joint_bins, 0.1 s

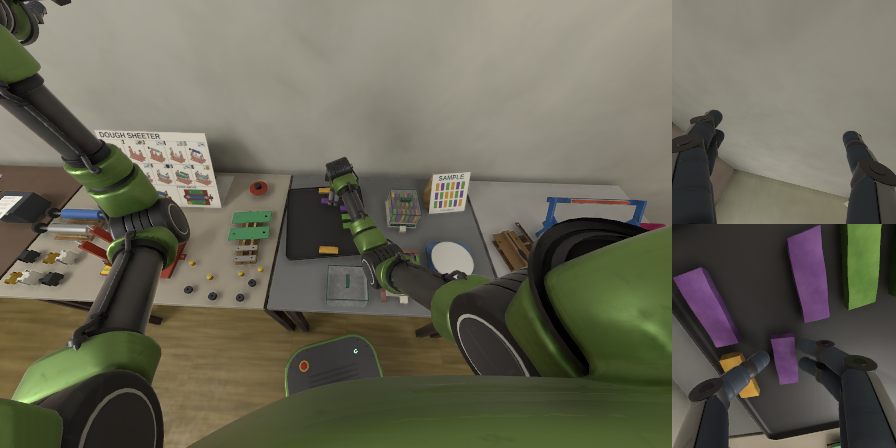R joints -6 29 73 -12 -65 -150, 705 -154 29, 1 13 -99, -94 33 4, 31, tips 0 -25 146, 12 23 147, -12 23 147. L joints 11 63 114 -4 -110 -7, 714 347 728, 94 17 28, 26 16 -95, 126, tips 0 75 145, 12 -74 147, -12 -74 147. Torso joints 589. Base. Head -14 57. Camera 104 -16 781, 53 -13 -84, -24 -97 0

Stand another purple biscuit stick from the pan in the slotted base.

136 125 132 146 131 131 61 128 128 128 128 128 128 128 128 128 128 128 128 128 128 128 255 128 128 128 128 128 128 128 128 128 128 128 128 128 128 128
